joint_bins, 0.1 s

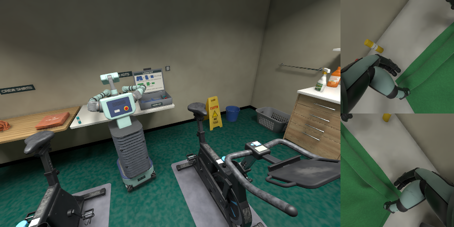R joints 88 60 -70 91 98 -92 90, 608 -209 65, -27 6 -96, 94 -18 -28, 43, tips 13 11 105, 18 67 106, 3 66 105. L joints 94 22 -60 55 86 -85 60, 667 -14 65, -17 5 -98, -94 30 18, 41, tips 12 -12 104, 18 -66 105, 3 -66 105. Torso joints 162. Base. Camera -1475 214 822, 78 -43 -46, -52 -85 -8

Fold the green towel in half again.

127 130 128 136 121 130 132 79 128 131 128 128 128 128 128 128 128 125 132 127 140 124 130 133 73 128 126 128 128 128 128 128 128 128 128 128 128 128
